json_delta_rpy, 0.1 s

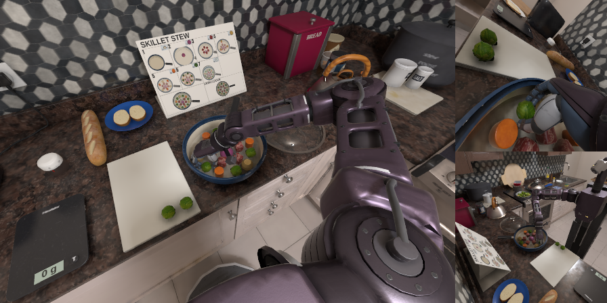R 450 -145 29, 0 0 -100, 58 82 0, 34, tips 13 15 105, 20 62 106, 6 62 105, -8 36 47, -18 35 43. Base. Camera 116 -40 541, 54 -30 -79, -50 -87 0

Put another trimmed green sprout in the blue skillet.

{"arm": {"grip": 0.46, "thumb": {"thumb_x": -0.1, "thumb_y": 1.7, "thumb_z": -0.1}, "ring": {"ring_x": 0.0, "ring_y": -1.0, "ring_z": 1.9}, "little": {"little_x": 0.0, "little_y": -1.0, "little_z": 1.7}}}
